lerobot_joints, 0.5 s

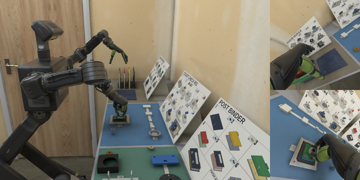R joints 109 23 -114 122 -120 79 -66, 432 -54 48, -1 0 -100, 99 -16 -1, 7, tips 14 30 124, 16 61 125, 7 44 69, -10 40 61, -21 40 55. L joints 97 81 -58 113 86 -93 31, 412 384 264, 1 0 -100, -100 0 -1, 96, tips 15 12 123, 21 -106 124, 4 -106 125, -13 -107 122, -28 -104 102. Torso joints 372. Base. Camera 446 -1166 565, 6 95 -32, 100 -6 1
{"right_j1.pos": 108.6, "right_j2.pos": 22.7, "right_j3.pos": -114.5, "right_j4.pos": 121.8, "right_j5.pos": -119.9, "right_j6.pos": 79.1, "right_j7.pos": -65.5, "right_grip.pos": 7, "right_thumb_x.pos": 14.1, "right_thumb_y.pos": 30.4, "right_thumb_z.pos": 124.3, "right_index_x.pos": 15.6, "right_index_y.pos": 61.1, "right_index_z.pos": 125.4, "right_middle_x.pos": 6.7, "right_middle_y.pos": 43.6, "right_middle_z.pos": 68.9, "right_ring_x.pos": -9.6, "right_ring_y.pos": 39.9, "right_ring_z.pos": 61.0, "right_little_x.pos": -21.0, "right_little_y.pos": 39.8, "right_little_z.pos": 55.3, "left_j1.pos": 96.8, "left_j2.pos": 80.9, "left_j3.pos": -58.2, "left_j4.pos": 113.0, "left_j5.pos": 86.1, "left_j6.pos": -93.0, "left_j7.pos": 30.7, "left_grip.pos": 100, "left_thumb_x.pos": 15.1, "left_thumb_y.pos": 12.0, "left_thumb_z.pos": 123.1, "left_index_x.pos": 21.1, "left_index_y.pos": -105.6, "left_index_z.pos": 124.2, "left_middle_x.pos": 4.0, "left_middle_y.pos": -106.2, "left_middle_z.pos": 125.3, "left_ring_x.pos": -12.5, "left_ring_y.pos": -106.9, "left_ring_z.pos": 121.5, "left_little_x.pos": -28.1, "left_little_y.pos": -104.4, "left_little_z.pos": 102.2, "t1.pos": 372.1, "forward.pos": 0.0, "left.pos": 0.0, "turn_left.pos": 0.0}

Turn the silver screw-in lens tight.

{"right_j1.pos": 105.0, "right_j2.pos": 6.9, "right_j3.pos": -111.0, "right_j4.pos": 100.2, "right_j5.pos": -92.9, "right_j6.pos": 102.9, "right_j7.pos": -23.4, "right_grip.pos": 0, "right_thumb_x.pos": 16.1, "right_thumb_y.pos": 42.6, "right_thumb_z.pos": 120.5, "right_index_x.pos": 17.4, "right_index_y.pos": 49.0, "right_index_z.pos": 121.6, "right_middle_x.pos": 6.7, "right_middle_y.pos": 43.6, "right_middle_z.pos": 64.5, "right_ring_x.pos": -9.6, "right_ring_y.pos": 40.4, "right_ring_z.pos": 57.7, "right_little_x.pos": -21.0, "right_little_y.pos": 40.2, "right_little_z.pos": 53.1, "left_j1.pos": 96.9, "left_j2.pos": 80.8, "left_j3.pos": -58.2, "left_j4.pos": 113.1, "left_j5.pos": 86.1, "left_j6.pos": -93.1, "left_j7.pos": 30.9, "left_grip.pos": 100, "left_thumb_x.pos": 15.1, "left_thumb_y.pos": 12.0, "left_thumb_z.pos": 123.1, "left_index_x.pos": 21.1, "left_index_y.pos": -105.6, "left_index_z.pos": 124.2, "left_middle_x.pos": 4.0, "left_middle_y.pos": -106.2, "left_middle_z.pos": 125.3, "left_ring_x.pos": -12.5, "left_ring_y.pos": -106.9, "left_ring_z.pos": 121.5, "left_little_x.pos": -28.1, "left_little_y.pos": -104.4, "left_little_z.pos": 102.2, "t1.pos": 372.2, "forward.pos": 0.0, "left.pos": 0.0, "turn_left.pos": 0.0}
